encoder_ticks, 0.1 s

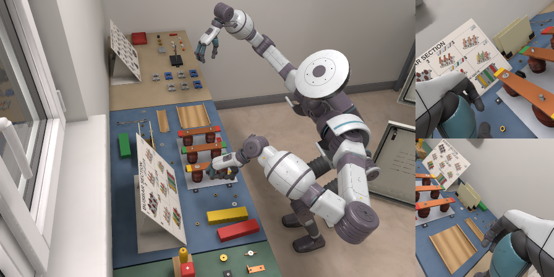R joints 142 82 -62 105 103 -93 4, 599 -477 301, 0 1 -100, 91 42 0, 52, tips 21 22 153, 30 94 155, 6 94 154. L joints 140 68 -85 124 74 -72 47, 696 248 114, 6 -1 -100, -97 22 -6, 12, tips 25 -35 133, 26 -82 135, 9 -55 93. Torso joints 244. Base. Camera 988 1242 1262, -17 -73 -66, -98 21 2
3669,2982,1345,3248,3222,992,2096,52,21,22,153,30,94,155,6,94,154,3638,2821,1086,3459,2893,1224,2580,12,25,-35,133,26,-82,135,9,-55,93,244,0,0,2048

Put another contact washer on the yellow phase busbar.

3669,2982,1345,3248,3221,991,2096,52,21,22,153,30,95,154,6,94,154,3623,2890,1074,3493,2900,1257,2539,13,25,-34,133,26,-82,135,9,-55,93,244,0,0,2048
